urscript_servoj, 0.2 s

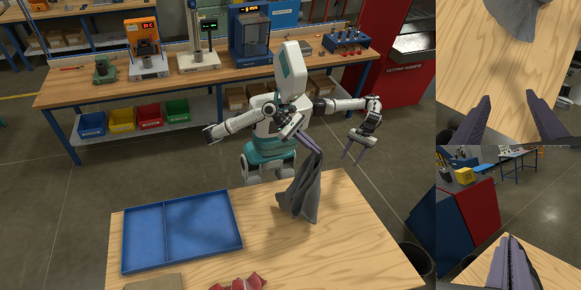R joints 123 43 -72 101 -84 67 -135, 514 -58 582, 67 57 -48, 53 -82 -23, 4. L joints 96 81 -73 123 109 -89 -15, 378 283 272, 17 -30 -94, -87 -50 0, 60. Torso joints 401. Base. Camera 1160 -601 1386, -70 14 -70, 24 97 -4
servoj([2.1410, 0.7464, -1.2650, 1.7576, -1.4734, 1.1695, -2.3640]) # right
rq_move(248) # right
servoj([1.6687, 1.4131, -1.2779, 2.1486, 1.8938, -1.5469, -0.2588]) # left
rq_move(135) # left
set_torso([0.401])
set_base([0.000, 0.000, 0.0000])

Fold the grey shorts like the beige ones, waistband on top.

servoj([2.1570, 0.7390, -1.2642, 1.7476, -1.4678, 1.1863, -2.3010]) # right
rq_move(244) # right
servoj([1.6627, 1.4284, -1.2765, 2.1560, 1.9007, -1.5249, -0.2676]) # left
